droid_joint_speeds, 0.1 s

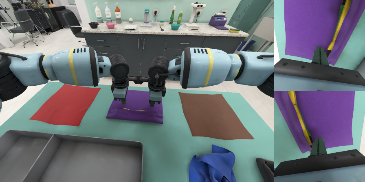R joints 130 23 -106 97 -83 76 -13, 512 -78 857, 1 1 -100, 99 -10 1, 2. L joints 127 20 -104 91 97 -78 -27, 528 67 856, 0 -1 -100, -99 10 0, 2. Torso joints 359. Base. Head 0 46. Camera 211 0 1261, 70 0 -72, 0 -100 0

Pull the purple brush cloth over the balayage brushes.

[0.08, 0.08, 0.04, 0.26, 0.02, 0.05, 0.18, 0.94, 0.09, 0.11, 0.06, 0.28, 0.03, -0.07, 0.08, 0.95, 0.000, 0.000, 0.000, 0.00, 0.00, 0.00]
